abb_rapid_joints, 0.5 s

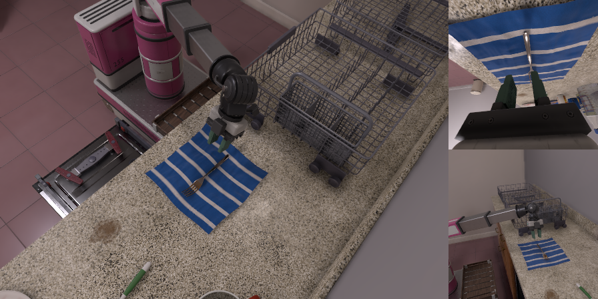R joints 26 106 203 190 -20 -96 61, 745 -460 95, -1 -38 -93, 100 -1 -1, 30. Camera 1077 -878 906, -32 43 -85, 75 66 5
MoveAbsJ [25.8,106.0,203.4,189.8,-20.3,-96.1,60.6], vmax, fine, tool0;
g_MoveTo 29.8;

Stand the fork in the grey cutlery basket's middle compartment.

MoveAbsJ [25.1,102.2,200.3,186.9,-27.5,-88.5,62.0], vmax, fine, tool0;
